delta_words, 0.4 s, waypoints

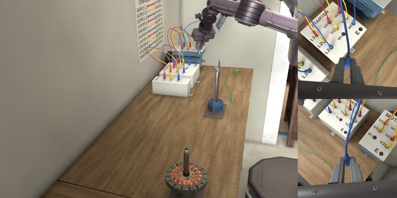R 405 366 1763, -47 87 -18, -39 -1 92, 11. L 252 431 1539, -13 87 47, 96 0 28, 11. Base. Camera 667, -2 43 90, 100 5 0

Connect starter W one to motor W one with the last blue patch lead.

R left 54 down 19 away 31 tipnear 4 cw 16 tipleft 13 close 11 L left 16 down 15 away 46 tipaway 13 ccw 16 tipleft 6 close 11 B500500500
